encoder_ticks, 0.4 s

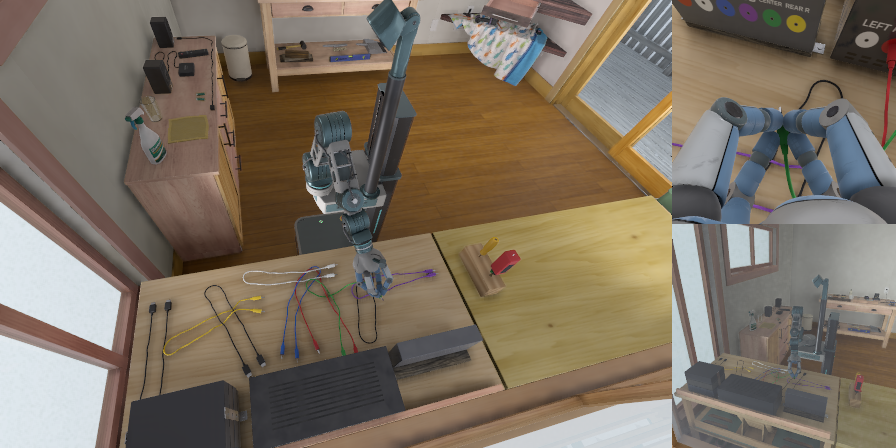R joints -53 -45 15 123 -7 -3 128, 49 623 115, -22 67 -71, 82 -27 -50, 13, tips 0 -14 156, 12 0 155, 0 18 157, -19 0 157. Torso joints 557. Base. Camera 337 971 1083, -18 -55 -82, -97 22 7
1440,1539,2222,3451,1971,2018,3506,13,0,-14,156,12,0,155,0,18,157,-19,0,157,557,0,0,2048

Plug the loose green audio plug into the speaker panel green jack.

1439,1539,2222,3450,1971,2018,3506,0,0,-15,155,12,0,155,0,12,154,-14,0,155,557,-10,0,2049
